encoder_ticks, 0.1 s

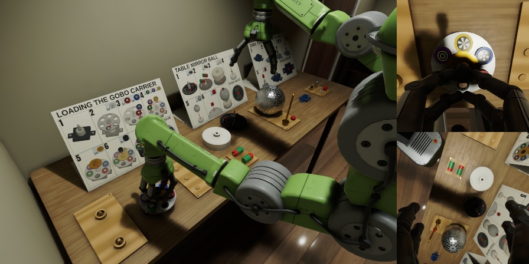R joints -22 69 33 11 122 147 98, 648 38 369, 0 2 -100, 70 71 1, 126, tips 18 -74 147, 18 74 147, -18 74 147, -18 -74 147. L joints 35 -12 71 42 136 125 -150, 436 451 78, 0 0 -100, 34 -94 0, 19, tips 18 18 146, 18 -17 146, -18 -7 142, -18 7 143. Torso joints 794. Base. Camera -61 517 699, 74 -29 -61, -35 -94 2
1797,2828,2423,2175,3433,3719,3160,126,18,-74,147,18,74,147,-18,74,147,-18,-74,147,2452,1911,2852,2528,3595,3475,342,19,18,18,146,18,-17,146,-18,-7,142,-18,7,143,794,0,0,2048

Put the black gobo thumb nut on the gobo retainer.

1797,2830,2420,2176,3434,3717,3160,126,18,-74,147,18,74,147,-18,74,147,-18,-74,147,2451,1918,2845,2530,3593,3478,373,5,18,15,146,18,-14,145,-18,-6,142,-18,6,143,794,0,0,2048
